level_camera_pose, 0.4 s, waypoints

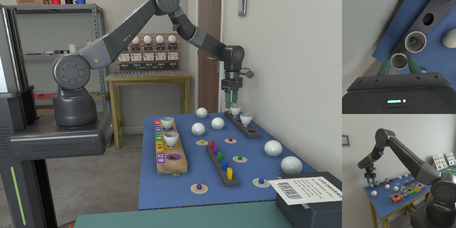R 269 290 1105, 0 100 0, -69 0 -73, 46. Base. Camera 1148, -1 29 96, 100 2 0
R567573526500600500431500427046 B500500500

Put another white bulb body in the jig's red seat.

R566564526500600500431500427042
